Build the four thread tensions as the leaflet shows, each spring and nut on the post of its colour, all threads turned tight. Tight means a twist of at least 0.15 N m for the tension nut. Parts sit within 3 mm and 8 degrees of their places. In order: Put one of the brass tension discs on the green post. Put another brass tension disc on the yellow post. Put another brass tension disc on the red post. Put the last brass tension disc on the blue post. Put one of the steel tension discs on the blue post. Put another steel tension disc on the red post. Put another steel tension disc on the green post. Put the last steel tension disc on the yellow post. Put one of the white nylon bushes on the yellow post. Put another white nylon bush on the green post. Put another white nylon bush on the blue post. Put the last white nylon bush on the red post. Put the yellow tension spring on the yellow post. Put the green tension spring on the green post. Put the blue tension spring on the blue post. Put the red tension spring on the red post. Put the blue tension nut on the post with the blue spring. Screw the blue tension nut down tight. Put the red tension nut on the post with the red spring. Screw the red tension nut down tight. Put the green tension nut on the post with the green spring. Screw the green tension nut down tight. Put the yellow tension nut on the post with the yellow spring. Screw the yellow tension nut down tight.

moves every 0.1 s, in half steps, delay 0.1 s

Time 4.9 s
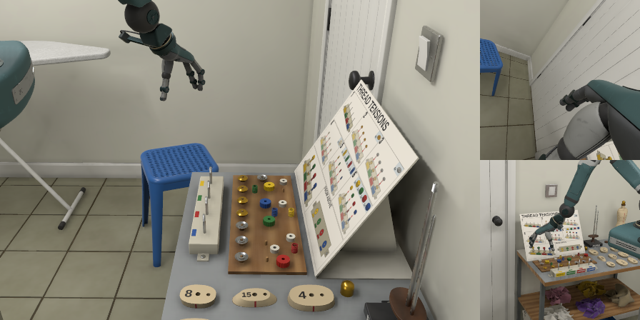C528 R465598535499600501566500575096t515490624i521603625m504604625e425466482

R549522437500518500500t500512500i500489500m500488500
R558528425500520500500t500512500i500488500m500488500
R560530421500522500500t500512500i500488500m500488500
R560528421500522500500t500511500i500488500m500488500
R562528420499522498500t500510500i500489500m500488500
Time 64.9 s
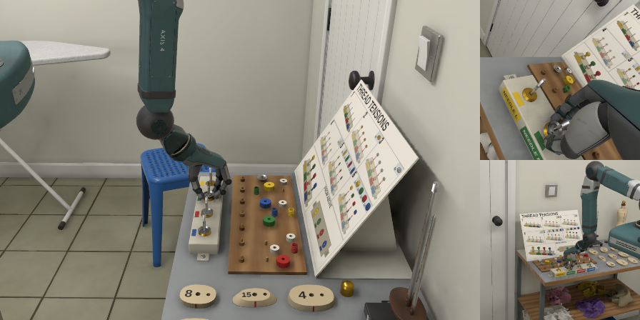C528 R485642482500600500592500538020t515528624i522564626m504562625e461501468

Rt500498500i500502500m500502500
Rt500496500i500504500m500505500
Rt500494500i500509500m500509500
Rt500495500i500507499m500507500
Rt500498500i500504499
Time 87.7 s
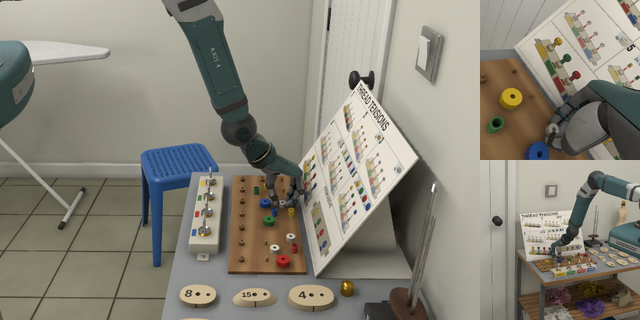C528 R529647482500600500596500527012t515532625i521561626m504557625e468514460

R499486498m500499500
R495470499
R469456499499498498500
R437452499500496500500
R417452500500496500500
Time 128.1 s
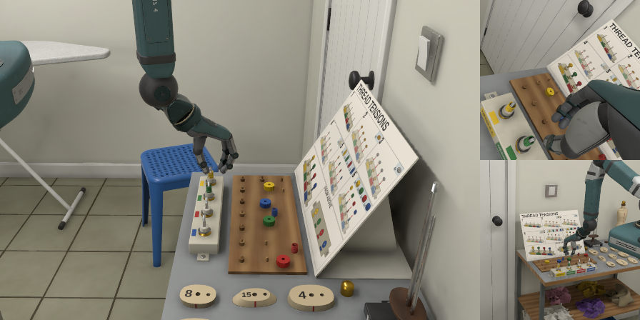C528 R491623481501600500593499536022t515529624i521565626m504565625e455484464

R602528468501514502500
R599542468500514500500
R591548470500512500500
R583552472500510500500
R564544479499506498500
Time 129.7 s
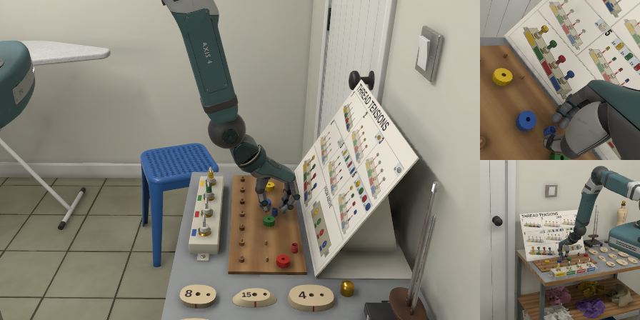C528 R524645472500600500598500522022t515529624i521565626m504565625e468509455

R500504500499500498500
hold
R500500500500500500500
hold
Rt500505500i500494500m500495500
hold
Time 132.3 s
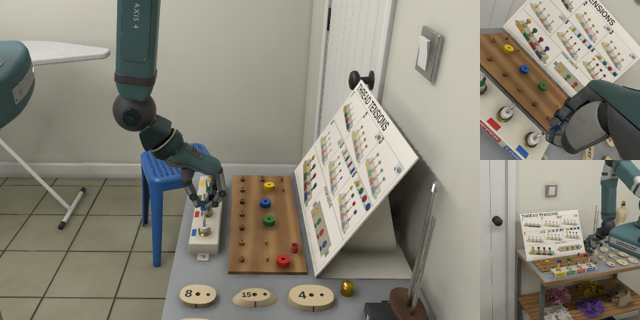C528 R485626447501600500600499507005t515536624i521555626m504557625e460485442

R500500500501500502500i500498499
hold
R500500500500500500500
hold
R500502500
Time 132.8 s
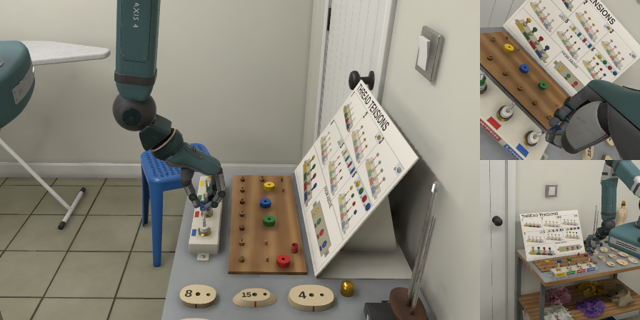C528 R485626447500600500600500507005t515536624i521556625m504557625e460485442

R500510507500498500500
R501518513500496500500
R501518509
R499514503
R500510500
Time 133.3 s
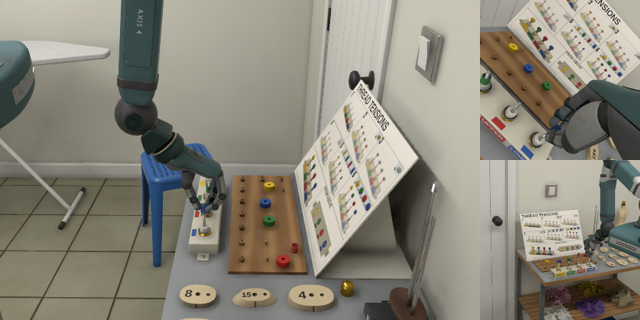C528 R485629449500600500600500508005t515536624i521556625m504557625e462488443

R500510500
R500510500
R500512500
R500516500
R500520500
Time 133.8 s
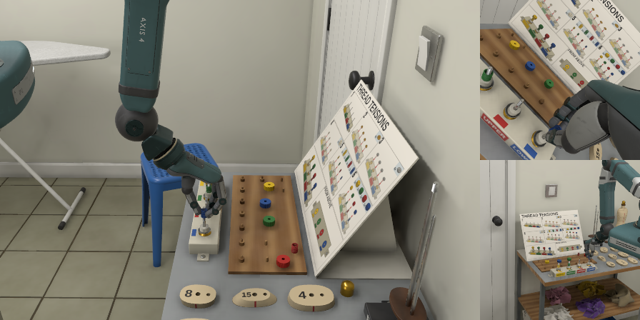C528 R485632449500600500600500508005t515536624i521556625m504557625e463491443

R500522500
R500522500
R500516500
R500508500
hold
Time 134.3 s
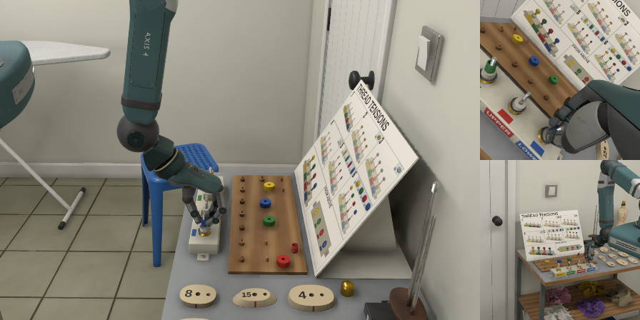C528 R485637449500600500600500508005t515536624i521556625m504557625e466497444

hold
Rt500503499
Rt500501500i500499500m500499500
Rt500499500i500501500m500501500
Rt500497500i500503500m500504500
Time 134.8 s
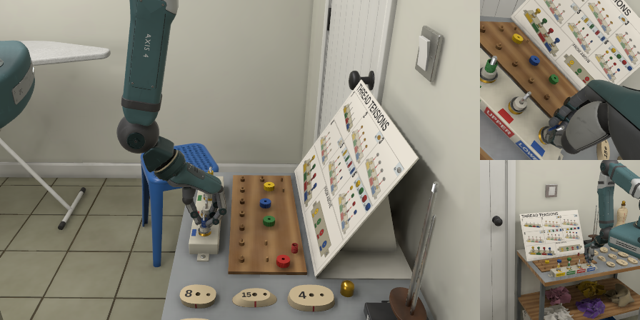C528 R485637449500600500600500508006t515535624i521556625m504557625e466497444

Rt500495500i500506500m500506500
Rt500493500i500509500m500508500
Rt500496500i500507500m500505500
Ri500503500
R500498500
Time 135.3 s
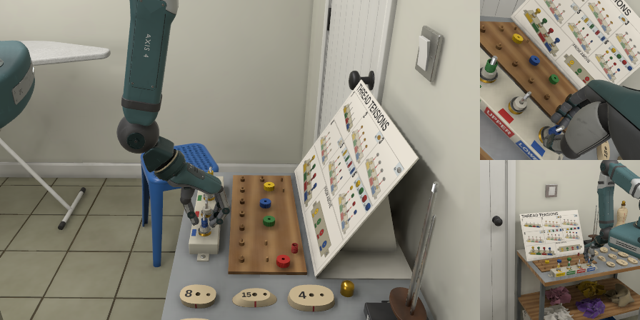C528 R485637449500600500600500508021t515529624i521565625m504565625e466497444

R500484500
R500466500
R503442498
R514428496500502500500
R547456489500504500500
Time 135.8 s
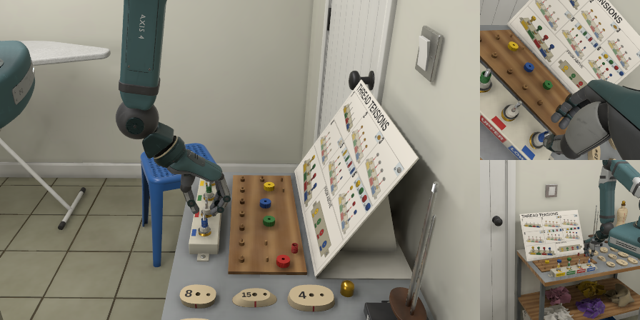C528 R486628449500600500600500508021t515529624i521564625m504565625e463490443

R581498481500506500500
R600522477500508500500
R600526477500508500500
R597528476500506500500
R597530476500506500500
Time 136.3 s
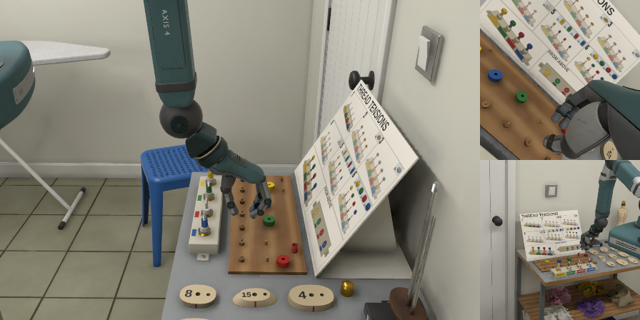C528 R508629444500600500600500502021t515529624i521564625m504565625e462489439

R595534477
R586532478499504498500
R564526483
R540520489
R519510493
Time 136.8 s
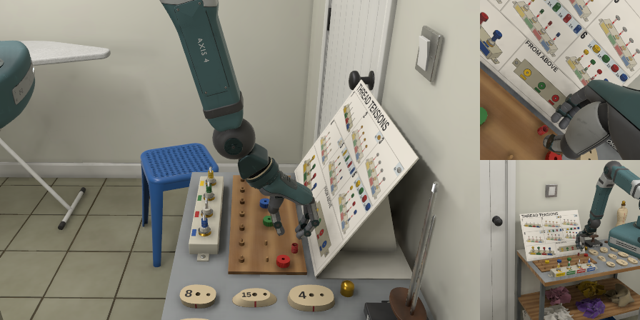C528 R530637439499600500600501499021t515529624i521564625m504565625e468502436

hold
hold
hold
R499516503
R501530506
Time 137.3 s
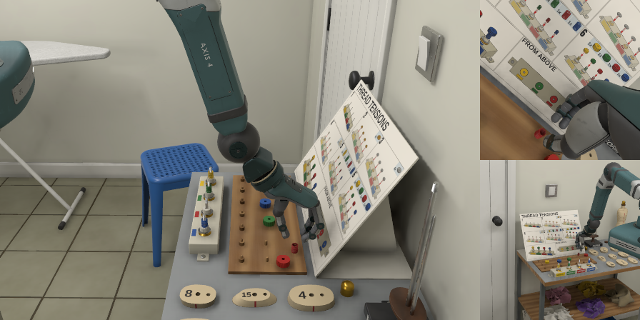C528 R532638438500600500600500499021t515529624i521564625m504565625e469504435

R501536506
R501534502
R500524500
R500512500
hold
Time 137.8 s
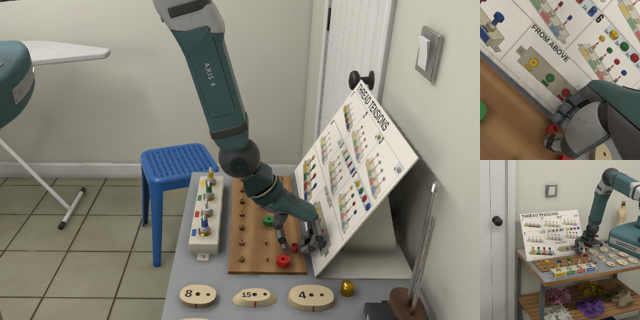C528 R532646439500600500600500499021t515529624i521564625m504565625e470512436

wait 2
Rt500506500i500495500m500496500
hold
Ri500495500m500496500
Rt500505500i500495500m500496500
Rm500496500
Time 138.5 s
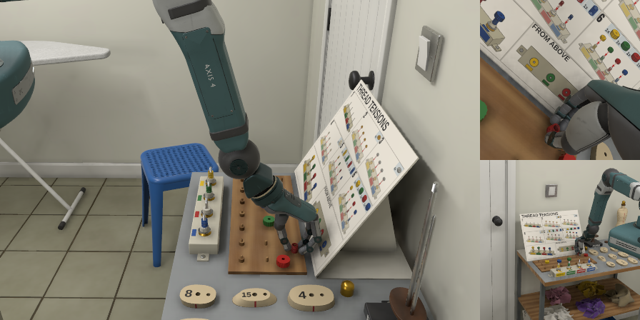C528 R532647439500600500600500499012t515534624i521560625m504561625e470512436

Rt500502499i500498499m501500500
Rt500503499i499498499m500501500
Rm500501500
R500492500t501504499i500496499m500499500
R500480500i500496499
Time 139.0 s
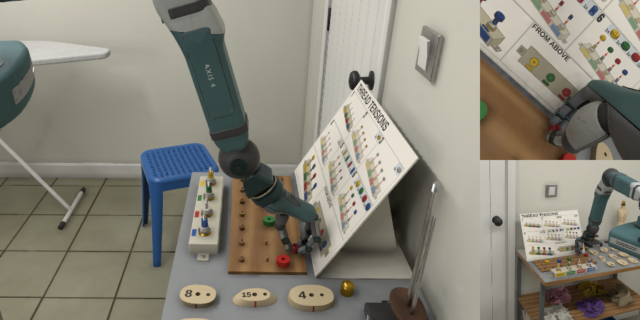C528 R532647439500600500600500499008t515536624i521558625m504560625e470512436

R483466507500498500500
R457456522500496500500m500499500
R437456534500494500500
R423462543500490500500t501504499
R418468546500490500500t501505499i500496499
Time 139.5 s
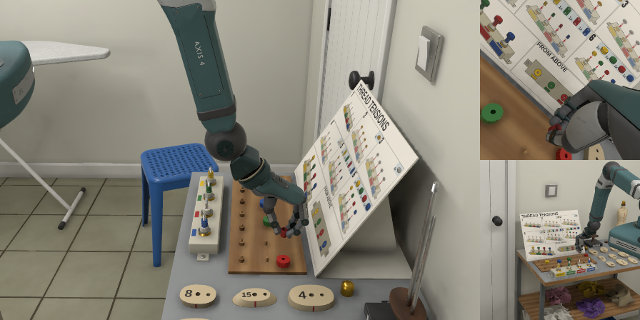C528 R524637443501600500600499502007t515536624i521557625m504558625e468501438

R416472547501488502500
R414474548499488503500t501506498i499495498m500499499
R414474548501486502500i499494498m500498499
R415474549500486500500
R419478547501486502500
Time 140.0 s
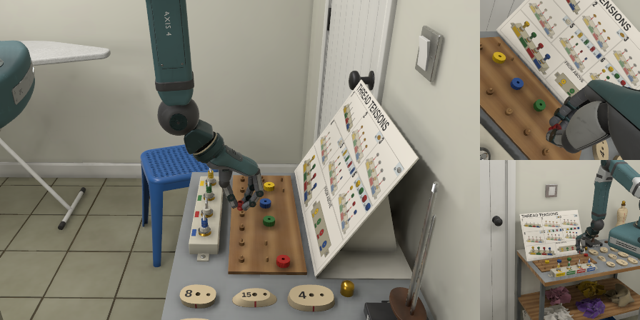C528 R501629455501600500599500513006t515537624i521557625m504558625e462489446

R431484540501488502500
R452492528501490502500
R473498518
Rt501505499i500496499
R498500504t501504499m500500501
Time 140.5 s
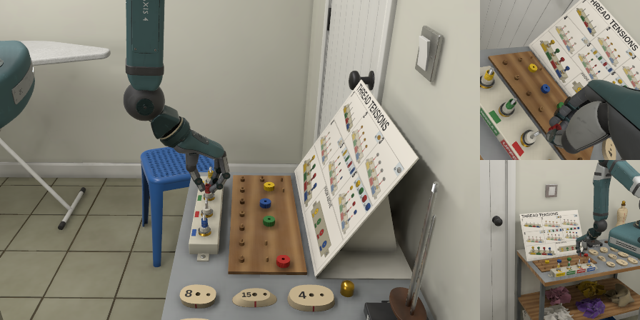C528 R486626464500600500597500522005t515537624i521557625m504557625e459485454

hold
hold
R499510505500498500500m500499499
R497520511500496500500
R496520509500496500500
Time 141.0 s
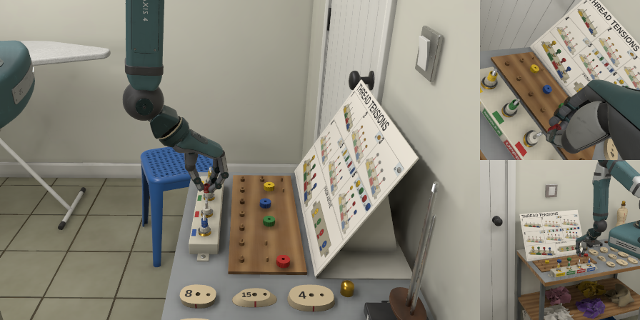C528 R485627465500600500597500523006t515537624i522557626m504558625e459486454

R498516504
R500510500
R500510500
R500510500
R500512500
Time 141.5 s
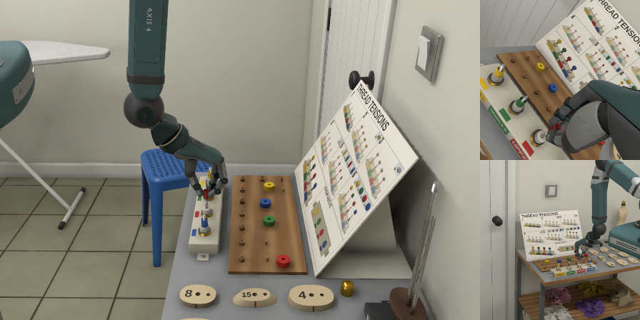C528 R485631466500600500597500524006t515537624i522557626m504558625e461490456

R500516500
R500520500
R500522500
R500520500
R499514498
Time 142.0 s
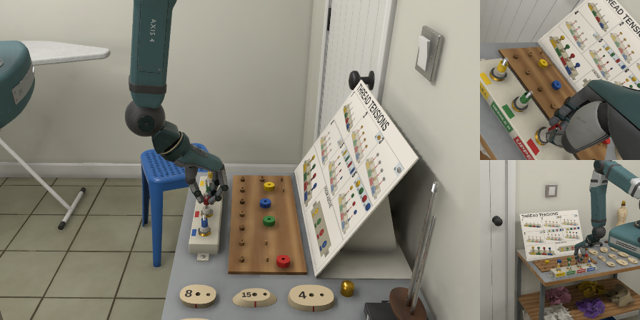C528 R485635466500600500597500524006t515537624i522557626m504558625e463495456

R500508500
R500504500
hold
hold
R500500500500500500500
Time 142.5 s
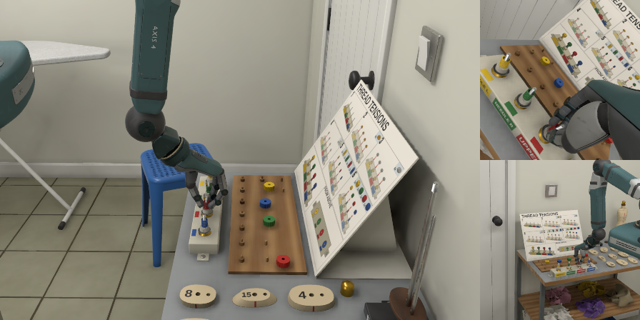C528 R485637466500600500597500524006t515536624i521557626m504557625e464497457

Rt501503499i500498499
Rt500501500i500499500
Rt500498500i500502500m500502500
Rt500496500i500504500m500504500
Rt500492500i500510500m500509500
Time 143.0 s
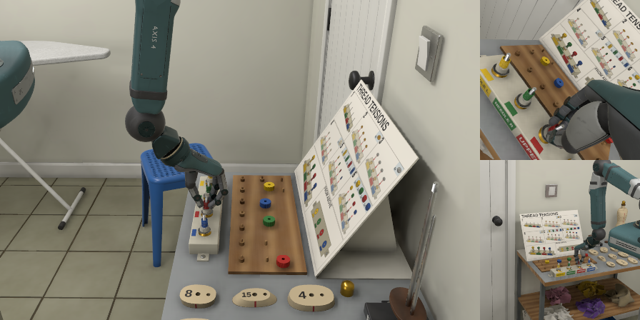C528 R485637466500600500597500524007t515535624i522557626m504558625e464497457

Rt500488500i500513500m500511501
hold
Rm500505500
Ri499501500m500502500
hold
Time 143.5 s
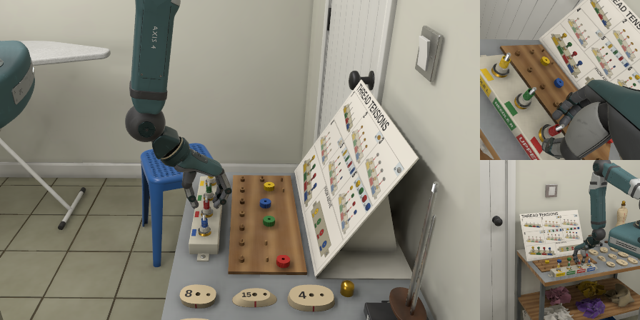C528 R485638466500600500597500524032t515523624i522571626m504570625e464497457

R500496500
R500482500
R505464501
R521444509
R542446517500498500500
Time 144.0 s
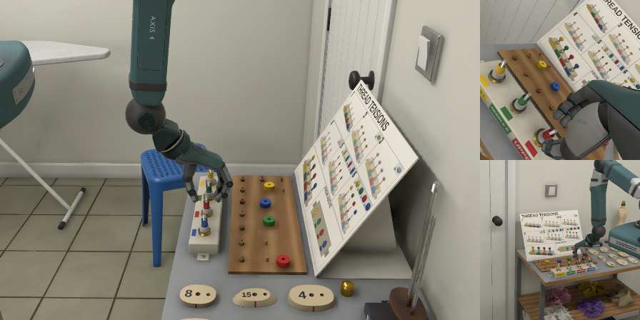C528 R486632466500600500597500524033t514523624i521571626m504571625e462493456

R567472528500496500500
R584502537
R588524539500496500500
R584534537
R577540534500498500500
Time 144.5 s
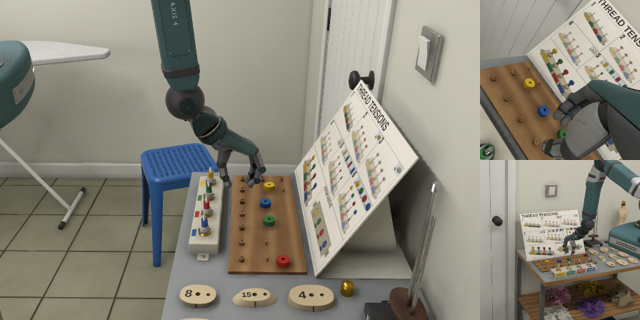C528 R506630475500600500596500527033t514523624i521571626m504571625e460490458

R565540529
R546534519
R525522511
R509508504
hold
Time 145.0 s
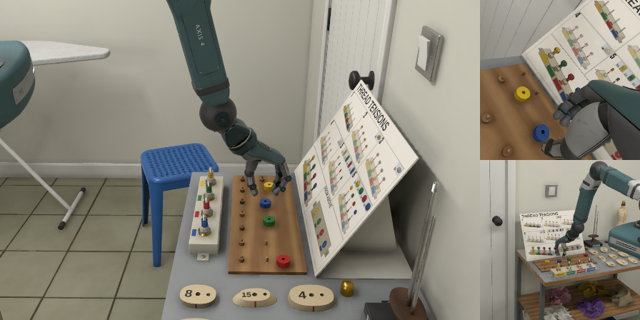C528 R518638480499600500596501528033t514523624i521571626m504571625e465502460

R500500500
hold
R501506502
R500518504500498500500
R499530505
R499536503
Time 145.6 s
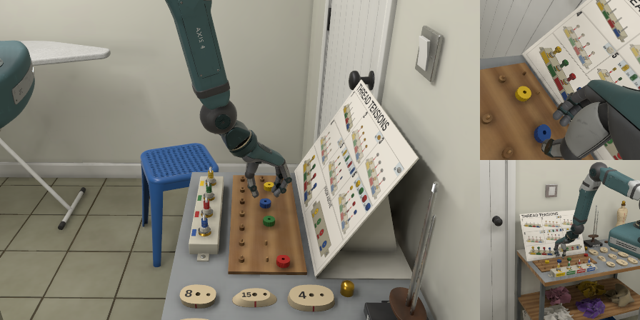C528 R519640481500600500596500529033t514523624i521571626m504571625e465504461

R501532502
R500520500
R500510500
hold
hold
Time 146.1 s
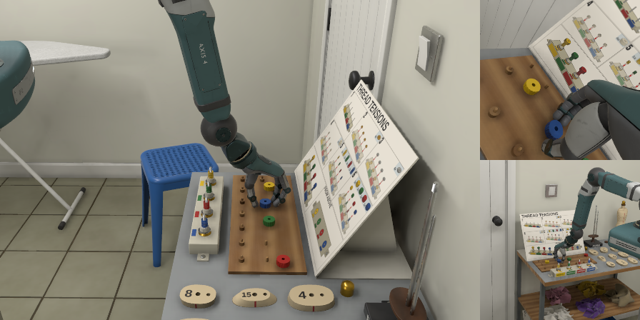C528 R519647481500600500596500529033t514523624i521571626m504571625e467510461

hold
Rt501505500i500494500m500495500
hold
Rt500505500i500494500m500495500
Rt500504500i500494500m500495500
Rt500504500i500494500m500495500
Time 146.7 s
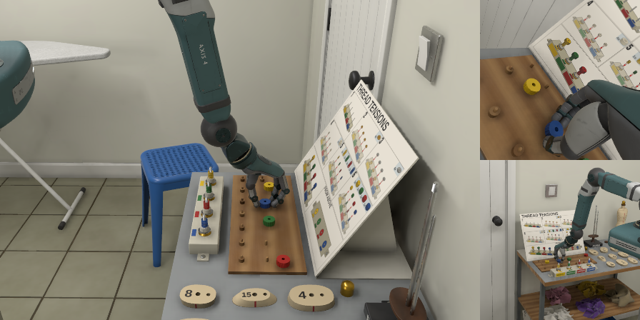C528 R519647481500600500596500529023t515527624i521565626m504565625e467510461

Rt500499500i500499500m500495500
Ri500500499m500495500
Rt500502500i500495499m500499500
Rt501508498i500493498m500500499
Rt501507499i500494499
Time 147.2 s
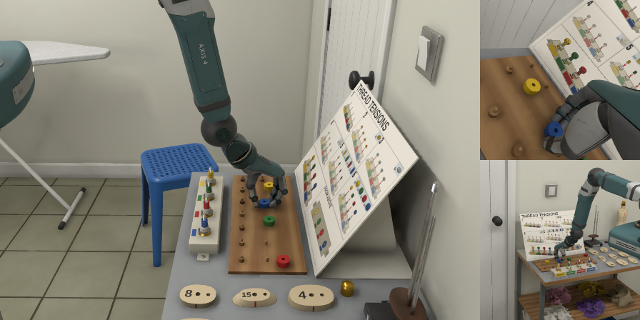C528 R519647481500600500596500529020t515526625i521562626m504560626e467510461

R499494498
R500478500t501506499m500499500
R491462489
R465454465500504500500
R444452443500508500500t501507498i500494498
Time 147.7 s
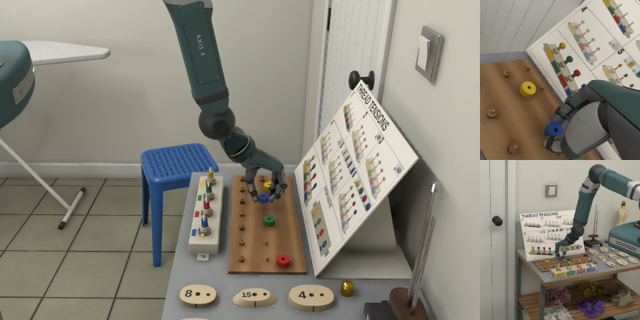C528 R517641479500600500596500528019t515527625i521562626m504561625e466506461

R432456431500512500500t501508498
R427462427500512500500i499493498m500498499
R427466427500514500500
R426470425501514502500
R428472424499516503500
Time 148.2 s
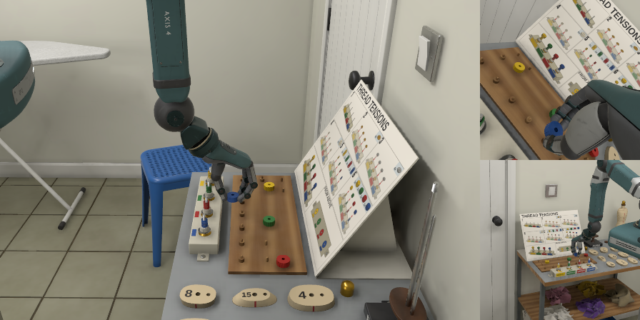C528 R498630461501600501599499517018t515528624i521562626m504560625e462491452

R436476431498514501500
R454486448498512501500
R472496468500508500500
R488498484
R496500493
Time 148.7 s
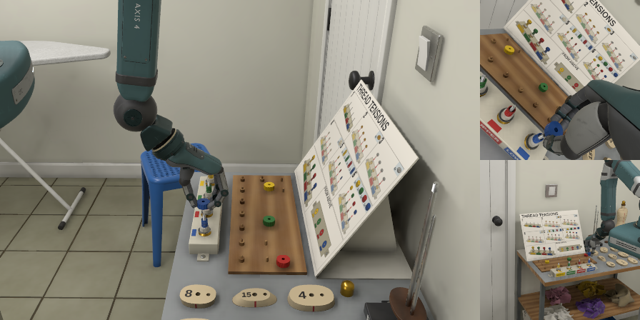C528 R485626448501600500600499507018t515528624i521562626m504560625e461486443

hold
hold
R502510503
R504520507500498500500
R503520505
R501514502
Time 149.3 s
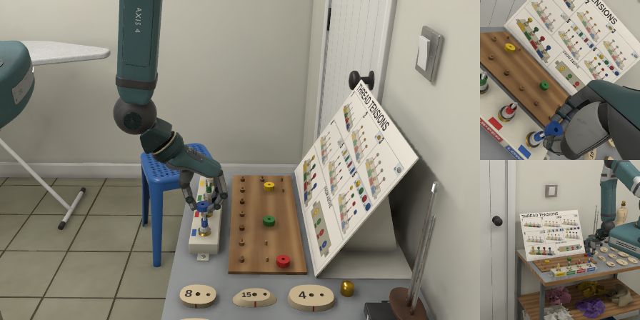C528 R485628448500600500600499507018t515528624i521562626m504560625e462488443

R500510500
R500508500
R500506500
hold
hold
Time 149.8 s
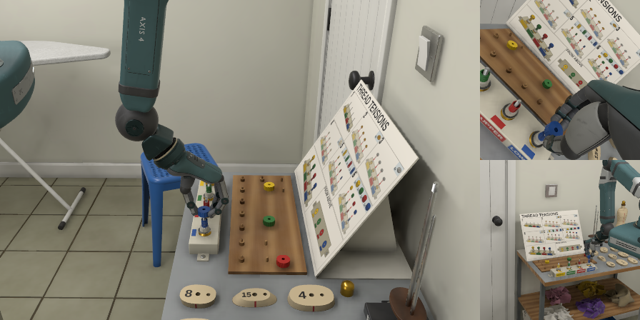C528 R486631449501600500600499508018t515528624i521562626m504560625e463491443

hold
R500504500
R500508500m501500500
R500508500
hold
R500502500
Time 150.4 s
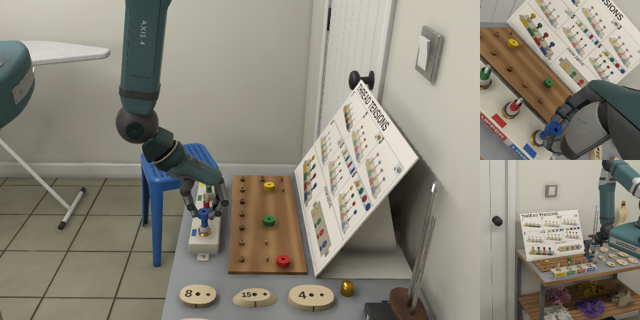C528 R486632449500600500600500508019t515528624i521562626m504561625e464492443

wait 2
Rt501506499i500495499
Rt500502500i500498500
Rt500499500i500501500m500501500
Rt500497500i500503500m500504500
Rt500495500i500505500m500506500
Rt500489500i500514499m500513500
Rt500494500i500510499m500510500
hold
